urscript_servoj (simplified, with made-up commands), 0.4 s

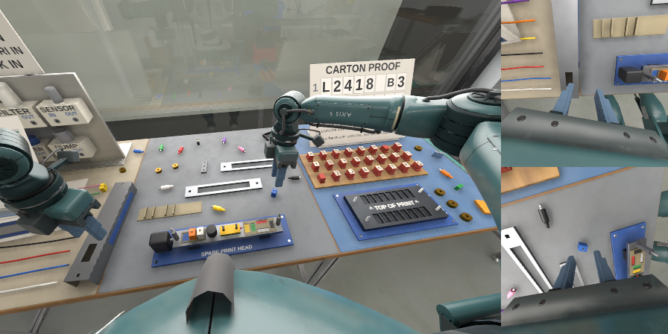R joints 88 34 -99 88 -82 81 -36, 477 -141 876, -14 8 -99, -99 2 14, 35. L joints 74 74 -75 128 86 -92 39, 345 290 923, 0 0 -100, -26 -96 0, 39. Torso joints 371. Base. Head -8 45. Camera 110 -12 1301, 70 -10 -71, -14 -99 0
right: servoj([1.5365, 0.5981, -1.7228, 1.5435, -1.4315, 1.4143, -0.6264])
right: rq_move(174)
left: servoj([1.2855, 1.2840, -1.3097, 2.2405, 1.4993, -1.6139, 0.6781])
left: rq_move(164)
set_torso([0.371])
set_base([0.000, 0.000, 0.0000])
set_head([-0.1408, 0.7849])

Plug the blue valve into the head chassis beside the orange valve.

right: servoj([1.5732, 0.6028, -1.7893, 1.6792, -1.5936, 1.3546, 0.0219])
left: servoj([1.2872, 1.2835, -1.3086, 2.2407, 1.5007, -1.6159, 0.6787])
set_base([0.000, 0.000, 0.0001])
